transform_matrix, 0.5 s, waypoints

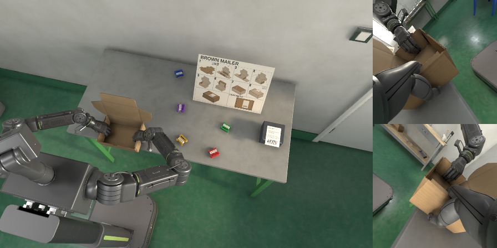R 412 -125 803, 0 7 -100, 3 100 7, 17, tips 12 28 102, 15 57 105, 2 58 105, -10 58 102, -24 58 91. L 414 100 797, -1 5 -100, 1 100 5, 6, tips 14 -34 102, 17 -52 104, 4 -52 104, -11 -61 102, -24 -54 91. Base. Camera -38 -548 2237, 39 12 -91, 24 -97 -3
right matrix: -0.999 0.034 -0.003 0.412 0.033 0.997 0.074 -0.125 0.005 0.074 -0.997 0.803; gripper: 0.017; thumb: 0.012 0.028 0.102; index: 0.015 0.057 0.105; middle: 0.002 0.058 0.105; ring: -0.010 0.058 0.102; little: -0.024 0.058 0.091
left matrix: -1.000 0.009 -0.010 0.414 0.008 0.999 0.052 0.100 0.011 0.052 -0.999 0.797; gripper: 0.006; thumb: 0.014 -0.034 0.102; index: 0.017 -0.052 0.104; middle: 0.004 -0.052 0.104; ring: -0.011 -0.061 0.102; little: -0.024 -0.054 0.091
base: 0.000 0.000 0.000

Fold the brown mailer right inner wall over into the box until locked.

right matrix: -0.999 0.034 -0.002 0.412 0.034 0.999 0.002 -0.122 0.002 0.002 -1.000 0.801; gripper: 0.018; thumb: 0.012 0.027 0.102; index: 0.016 0.057 0.106; middle: 0.002 0.057 0.104; ring: -0.010 0.057 0.102; little: -0.024 0.059 0.091
left matrix: -1.000 0.003 -0.012 0.417 0.003 0.999 0.046 0.098 0.012 0.046 -0.999 0.800; gripper: 0.000; thumb: 0.015 -0.052 0.093; index: 0.017 -0.042 0.101; middle: 0.003 -0.046 0.102; ring: -0.011 -0.057 0.101; little: -0.023 -0.050 0.091
